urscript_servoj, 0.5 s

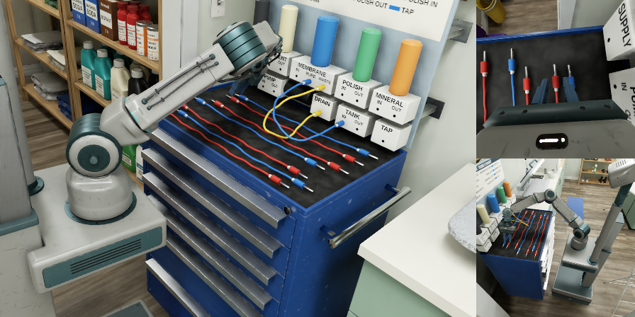R joints 24 54 63 82 -20 58 -65, 620 232 44, -6 51 -86, 99 12 0, 29. Torso joints 508. Base. Camera -207 -839 588, 54 67 -51, 81 -58 8
servoj([0.4116, 0.9396, 1.1062, 1.4274, -0.3468, 1.0161, -1.1417])
rq_move(187)
set_torso([0.508])
set_base([0.000, 0.000, 0.0000])

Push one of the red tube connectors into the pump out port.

servoj([0.4023, 0.9726, 1.0785, 1.4551, -0.3653, 0.9602, -1.1497])
set_base([0.000, 0.000, -0.0001])
